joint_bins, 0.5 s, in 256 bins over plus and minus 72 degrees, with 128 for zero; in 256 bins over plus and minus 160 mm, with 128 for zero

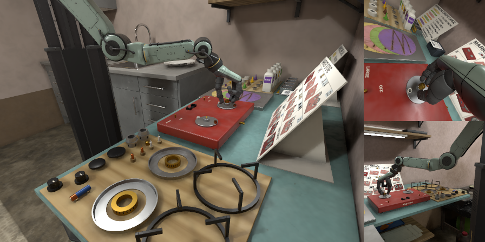R joints -71 28 66 11 -58 -18, 258 661 85, 0 0 -100, 7 100 0, 28, tips 19 32 149, 30 79 150, 8 80 150, -13 48 80. Torso joints 755. Base. Camera 1005 258 373, -88 21 -43, 26 97 -4

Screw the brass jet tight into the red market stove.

128 128 128 128 128 128 44 128 132 128 129 123 128 128 123 128 128 128 128 128 128 128 128
